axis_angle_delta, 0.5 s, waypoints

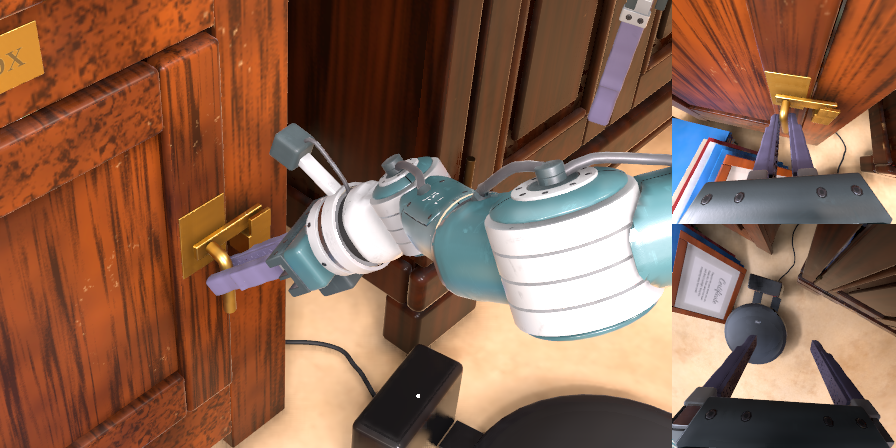R 341 13 441, 5 12 -99, 38 -92 -9, 80. L 493 334 320, 72 19 -67, 29 -96 3, 12. Camera -37 789 999, 50 -56 -66, -72 -69 4

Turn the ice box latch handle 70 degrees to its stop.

right position: 0.0 0.1 0.0
left position: 0.1 -0.6 0.1; rotation: -0.99 -0.14 0.02 21.1; gripper: 0.8
